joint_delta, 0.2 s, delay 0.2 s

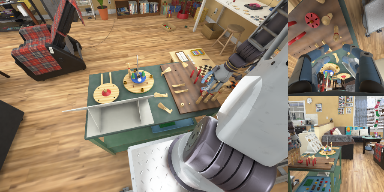R joints 48 30 126 28 32 136, 557 -268 200, 13 22 -97, -88 47 -1, 34, tips 18 -25 147, 18 25 147, -18 25 147, -18 -25 147. Torso joints 504. Base. Camera 230 174 703, 55 -13 -82, -22 -98 0

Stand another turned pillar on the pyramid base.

R504506508513485503499t500500500i500500500m500500500r500500500 B500500500
